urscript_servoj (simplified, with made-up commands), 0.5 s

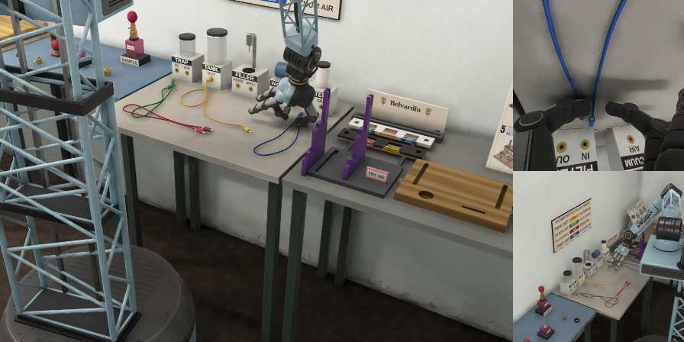R joints 88 81 36 98 -59 17 -106, 474 -481 15, 34 15 -93, 5 98 18, 20, tips 0 -23 158, 30 125 157, 0 21 160, -30 125 157. Torso joints 729. Camera -1152 -865 830, 82 25 -52, 31 -95 3
servoj([1.5332, 1.4149, 0.6320, 1.7129, -1.0358, 0.2893, -1.8506])
rq_move(221)
set_thumb([0.000, -0.023, 0.158])
set_index([0.030, 0.125, 0.157])
set_middle([0.000, 0.021, 0.160])
set_ring([-0.030, 0.125, 0.157])
set_torso([0.729])

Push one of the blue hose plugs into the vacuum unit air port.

servoj([1.5638, 1.4116, 0.6148, 1.7410, -1.0461, 0.2582, -1.8587])
set_index([0.030, 0.124, 0.157])
